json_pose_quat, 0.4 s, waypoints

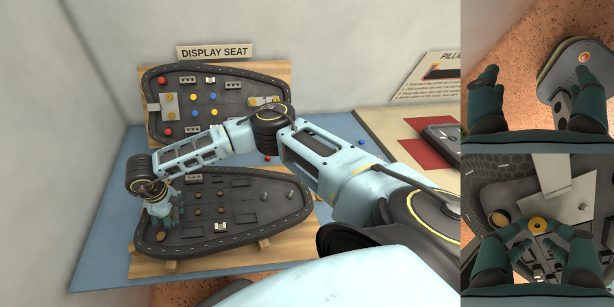R 402 10 888, -6 -6 -100, 74 -68 0, 24, tips 19 -20 131, 19 20 131, -19 17 130, -19 -16 130. L 64 319 485, 0 0 -100, 48 -88 0, 112, tips 19 66 131, 19 -66 131, -19 -66 131, -19 66 131. Base. Head -29 50. Camera 120 -36 1452, 56 -31 -77, -48 -88 0
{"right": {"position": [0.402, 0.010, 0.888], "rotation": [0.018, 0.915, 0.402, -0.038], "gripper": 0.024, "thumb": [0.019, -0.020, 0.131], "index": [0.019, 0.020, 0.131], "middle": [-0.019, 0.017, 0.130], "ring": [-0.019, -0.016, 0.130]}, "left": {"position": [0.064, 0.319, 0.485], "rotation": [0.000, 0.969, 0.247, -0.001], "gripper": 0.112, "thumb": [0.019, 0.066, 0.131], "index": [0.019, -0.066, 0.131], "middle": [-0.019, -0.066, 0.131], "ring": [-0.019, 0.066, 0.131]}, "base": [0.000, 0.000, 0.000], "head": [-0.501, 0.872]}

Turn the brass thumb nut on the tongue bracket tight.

{"right": {"position": [0.398, 0.027, 0.888], "rotation": [-0.002, 0.994, -0.099, -0.043], "gripper": 0.005, "thumb": [0.019, -0.001, 0.123], "index": [0.019, -0.009, 0.118], "middle": [-0.019, -0.009, 0.119], "ring": [-0.019, 0.009, 0.118]}, "left": {"position": [0.064, 0.318, 0.485], "rotation": [0.000, 0.971, 0.240, 0.000]}}
